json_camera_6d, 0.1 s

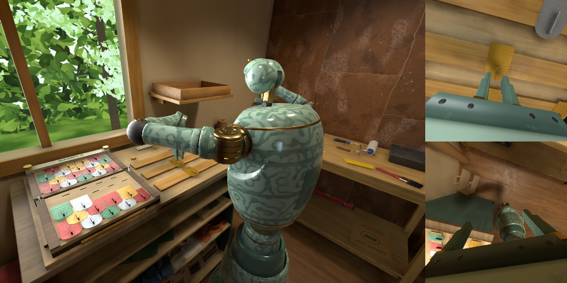R 324 -167 1261, -7 92 39, 97 15 -19, 110. L -180 87 1025, -6 92 38, 69 -24 68, 24. Base. Camera 567, 6 -92 -40
{"right": {"position": [0.324, -0.167, 1.261], "rotation": [0.239, -0.369, 0.898, 0.969, 0.155, -0.195], "gripper": 0.110}, "left": {"position": [-0.180, 0.087, 1.025], "rotation": [-0.718, -0.303, 0.627, 0.694, -0.238, 0.679], "gripper": 0.024}, "base": [0.000, 0.000, 0.000]}

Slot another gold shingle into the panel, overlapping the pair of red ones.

{"right": {"position": [0.324, -0.167, 1.261], "rotation": [0.240, -0.368, 0.898, 0.969, 0.155, -0.195], "gripper": 0.110}, "left": {"position": [-0.180, 0.089, 1.026], "rotation": [-0.718, -0.305, 0.626, 0.694, -0.241, 0.679], "gripper": 0.024}, "base": [0.000, 0.000, 0.000]}
